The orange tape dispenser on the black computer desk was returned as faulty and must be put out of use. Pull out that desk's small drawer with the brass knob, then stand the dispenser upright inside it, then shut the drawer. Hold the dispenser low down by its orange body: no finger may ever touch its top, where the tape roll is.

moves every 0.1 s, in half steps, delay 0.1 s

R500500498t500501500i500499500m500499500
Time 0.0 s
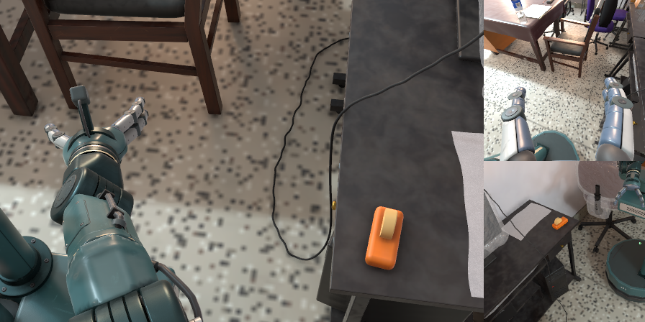C559 R445673377481550585597497524106t500437622i510562623m490562623e476617283

R504506501501508504500t500509500i500491500m500491500
R513518505504522509500t500512500i500488500m500488500
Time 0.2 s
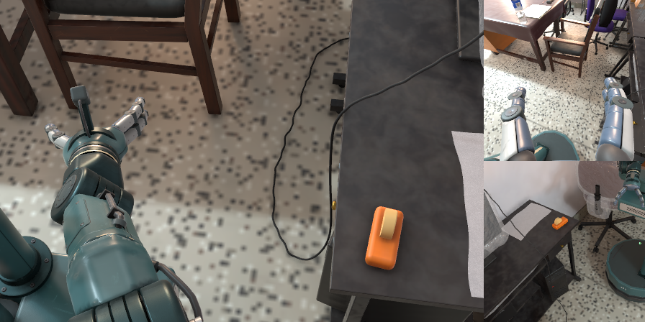C559 R445673377481550585597498523106t500438622i510561623m490561623e477617283

R525530509505534515500t500511499i500489499m500489499e480500531
R534540513509544521500t500508499i500490499m500490499e467502542
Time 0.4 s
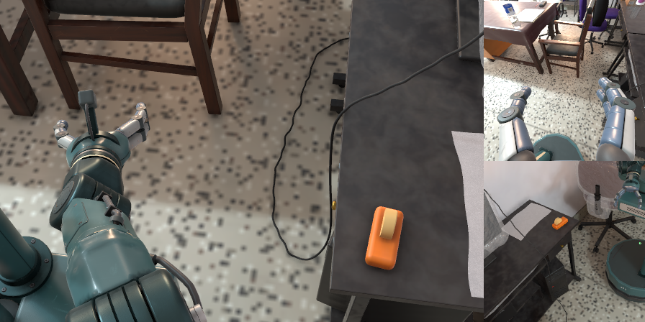C559 R447676378487548587599502513091t500446623i510552624m490552624e476617285

R540548513509550523500t500506500i500489500m500489500
R544554515509552523500t500506500i500488500m500488500
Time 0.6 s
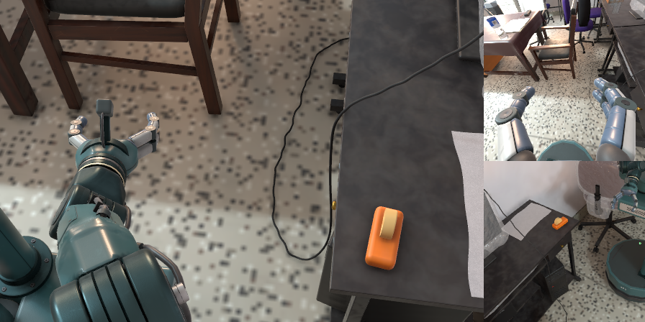C559 R452681380499544590599510496081t500451622i510546623m490546623e473617289

R551558515510554524500t500506500i500488500m500488500
R553560515510554524500t500507500i500488500m500488500
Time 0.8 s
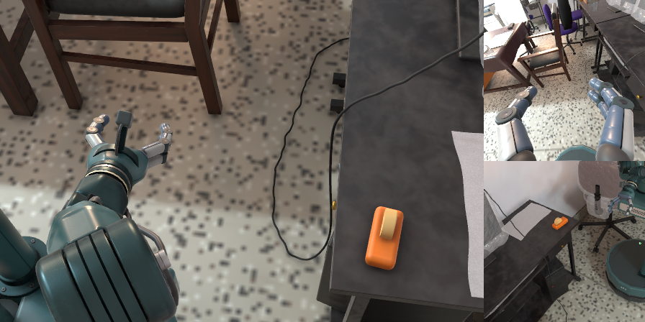C559 R459688382516542589594522473067t500455622i510537623m490537623e467619300

R556564514509554523500t500508500i500495500m500495500
R560568513509552523500t500509500i500495500m500495500
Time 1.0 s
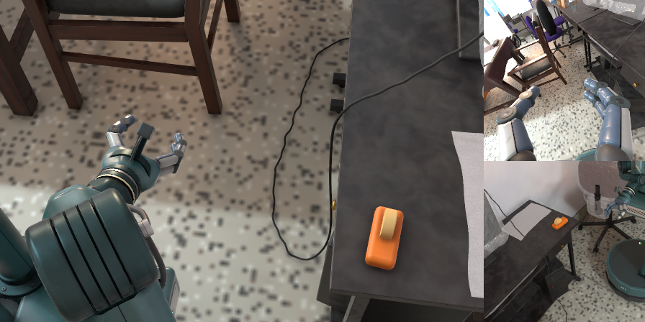C559 R465695384530541586584531456058t500460622i510532623m490532623e462623309

R564574512510552524500t500509500i500496500m500496500
R568578511508552525500t500509500e483552590
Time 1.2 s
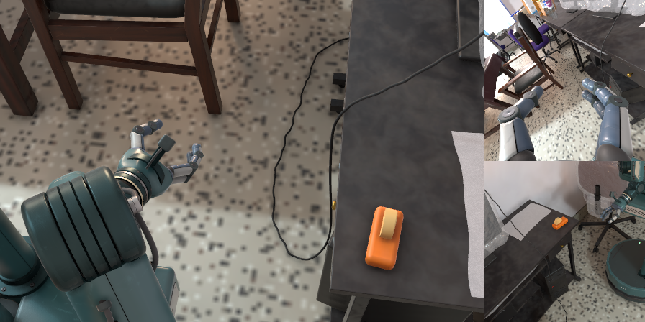C559 R472703386543541580571540442050t500465622i510530623m490530623e460628317

R568578511508552525500t500502500i500495500m500495500e492550592
R569580513507550523500t500511498i500489498m500489498
